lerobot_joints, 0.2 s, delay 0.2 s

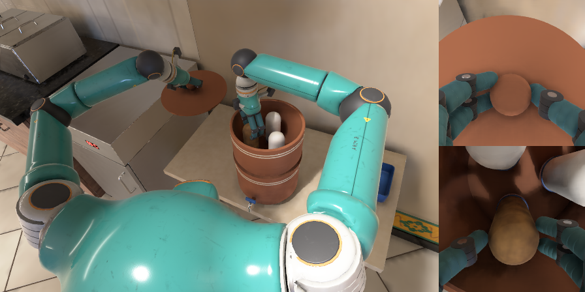R joints 95 40 -67 90 91 -96 -147, 483 -57 325, 0 -1 -100, -81 -59 1, 46, tips 0 -32 145, 12 31 146, -12 32 146. L joints 84 61 -54 110 -122 78 -33, 591 156 412, 66 -11 -74, -17 -99 -1, 27, tips 0 23 145, 12 -21 145, -12 -22 146. Torso joints 472. Base. Camera -101 -178 932, 61 25 -75, 22 -96 -14
{"right_j1.pos": 95.4, "right_j2.pos": 40.5, "right_j3.pos": -67.1, "right_j4.pos": 90.1, "right_j5.pos": 90.9, "right_j6.pos": -95.6, "right_j7.pos": -146.5, "right_grip.pos": 37, "right_thumb_x.pos": 0.0, "right_thumb_y.pos": -31.8, "right_thumb_z.pos": 144.7, "right_index_x.pos": 11.5, "right_index_y.pos": 30.5, "right_index_z.pos": 146.3, "right_middle_x.pos": -11.5, "right_middle_y.pos": 32.3, "right_middle_z.pos": 146.2, "left_j1.pos": 84.0, "left_j2.pos": 61.1, "left_j3.pos": -53.6, "left_j4.pos": 109.7, "left_j5.pos": -121.5, "left_j6.pos": 78.4, "left_j7.pos": -33.1, "left_grip.pos": 22, "left_thumb_x.pos": 0.0, "left_thumb_y.pos": 23.0, "left_thumb_z.pos": 144.9, "left_index_x.pos": 11.5, "left_index_y.pos": -21.0, "left_index_z.pos": 145.1, "left_middle_x.pos": -11.5, "left_middle_y.pos": -21.6, "left_middle_z.pos": 145.8, "t1.pos": 471.5, "forward.pos": 0.0, "left.pos": 0.0, "turn_left.pos": 0.0}

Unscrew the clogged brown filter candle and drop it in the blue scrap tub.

{"right_j1.pos": 95.6, "right_j2.pos": 40.6, "right_j3.pos": -66.5, "right_j4.pos": 90.0, "right_j5.pos": 91.3, "right_j6.pos": -96.1, "right_j7.pos": -132.6, "right_grip.pos": 39, "right_thumb_x.pos": 0.0, "right_thumb_y.pos": -33.3, "right_thumb_z.pos": 144.8, "right_index_x.pos": 11.5, "right_index_y.pos": 31.5, "right_index_z.pos": 146.3, "right_middle_x.pos": -11.5, "right_middle_y.pos": 33.3, "right_middle_z.pos": 146.2, "left_j1.pos": 84.2, "left_j2.pos": 61.2, "left_j3.pos": -53.5, "left_j4.pos": 109.9, "left_j5.pos": -121.3, "left_j6.pos": 78.7, "left_j7.pos": -33.0, "left_grip.pos": 10, "left_thumb_x.pos": 0.0, "left_thumb_y.pos": -6.5, "left_thumb_z.pos": 131.6, "left_index_x.pos": 11.5, "left_index_y.pos": 5.4, "left_index_z.pos": 132.5, "left_middle_x.pos": -11.5, "left_middle_y.pos": 0.8, "left_middle_z.pos": 136.9, "t1.pos": 472.1, "forward.pos": -0.3, "left.pos": -0.1, "turn_left.pos": 0.0}
